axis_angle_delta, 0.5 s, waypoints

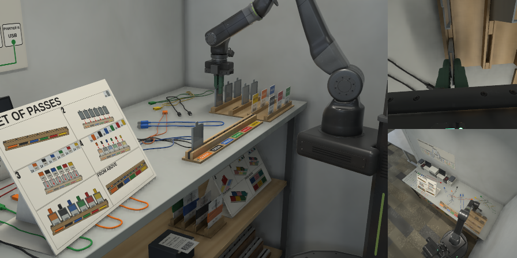R 547 142 987, 0 0 -100, -96 -27 0, 6. Base. Camera -723 1481 1413, 69 -65 -31, -69 -73 0

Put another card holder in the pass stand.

position: -3.5 4.1 3.7; rotation: 0.79 -0.61 0.00 0.4; gripper: 0.0
